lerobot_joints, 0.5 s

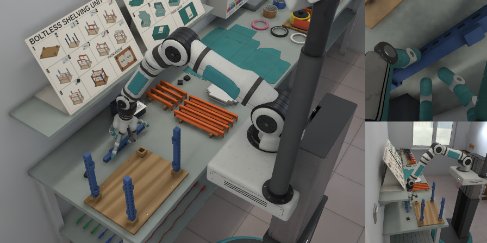R joints -4 64 85 -2 20 6, 680 39 36, 18 0 -98, 98 0 18, 34, tips 0 -25 147, 113 -37 129, 14 20 147, -15 20 146, -113 -37 129. Torso joints 874. Base. Camera -269 981 1417, 40 -59 -70, -82 -57 1
{"j1.pos": -3.9, "j2.pos": 63.7, "j3.pos": 85.5, "j4.pos": -2.2, "j5.pos": 20.5, "j6.pos": 5.9, "grip.pos": 21, "thumb_x.pos": 0.0, "thumb_y.pos": -24.6, "thumb_z.pos": 146.9, "index_x.pos": 112.9, "index_y.pos": -36.7, "index_z.pos": 129.1, "middle_x.pos": 14.3, "middle_y.pos": 20.2, "middle_z.pos": 146.8, "ring_x.pos": -14.9, "ring_y.pos": 20.5, "ring_z.pos": 146.2, "little_x.pos": -112.7, "little_y.pos": -36.5, "little_z.pos": 129.0, "t1.pos": 873.9, "forward.pos": 0.0, "left.pos": 0.0, "turn_left.pos": 0.0}

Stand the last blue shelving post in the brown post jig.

{"j1.pos": -3.8, "j2.pos": 65.4, "j3.pos": 84.2, "j4.pos": -1.1, "j5.pos": 20.4, "j6.pos": 4.8, "grip.pos": 22, "thumb_x.pos": 0.0, "thumb_y.pos": -24.6, "thumb_z.pos": 146.9, "index_x.pos": 112.8, "index_y.pos": -36.7, "index_z.pos": 129.2, "middle_x.pos": 14.2, "middle_y.pos": 20.2, "middle_z.pos": 146.9, "ring_x.pos": -14.9, "ring_y.pos": 20.6, "ring_z.pos": 146.2, "little_x.pos": -112.8, "little_y.pos": -36.5, "little_z.pos": 128.9, "t1.pos": 873.9, "forward.pos": -0.2, "left.pos": -0.1, "turn_left.pos": 0.0}
